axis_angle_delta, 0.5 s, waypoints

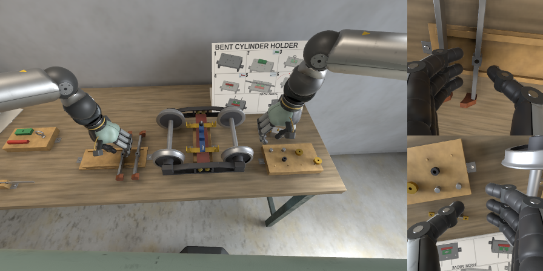R 518 -219 145, 1 7 -100, 0 100 7, 29, tips 0 -24 145, 23 22 146, 0 23 146, -23 23 146. L 500 321 63, 1 -12 -99, -7 99 -12, 32, tips 0 25 145, 23 -24 146, 0 -24 147, -23 -24 146. Base. Head 1 54. Camera 129 3 677, 58 1 -81, 2 -100 0

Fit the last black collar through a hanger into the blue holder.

right position: -2.7 -7.7 -5.6; rotation: -0.08 -0.01 1.00 3.8; gripper: 2.9; thumb: 0.0 0.0 0.0; index: 0.0 -0.1 0.0; middle: 0.0 0.0 0.0; ring: 0.0 0.0 0.0
left position: 0.0 -0.1 0.1; gripper: 3.2; thumb: 0.0 0.0 0.0; index: 0.0 0.0 0.0; middle: 0.0 0.0 0.0; ring: 0.0 0.0 0.0
base: 0.0 0.0 0.0
head: 0.1 0.0
